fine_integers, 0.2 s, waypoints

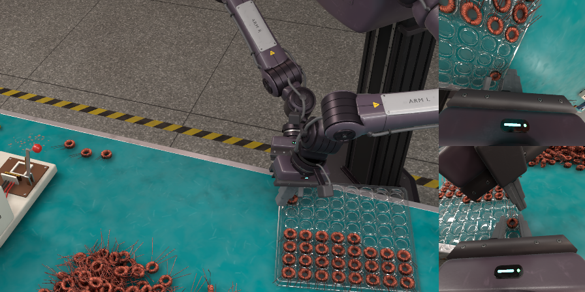R 420 320 26, 49 72 -50, 83 -56 0, 26. L 458 339 39, 28 -19 -94, 93 -20 32, 0. Camera 924 1065 1026, -29 -66 -69, -90 43 -3
42023,32039,2602,-21010,-11116,-12186,2592,45778,33857,3886,22013,17436,1522,0

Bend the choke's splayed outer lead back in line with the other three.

41976,31965,2309,-21076,-11179,-12127,3792,45795,33960,4976,22010,17439,1536,0
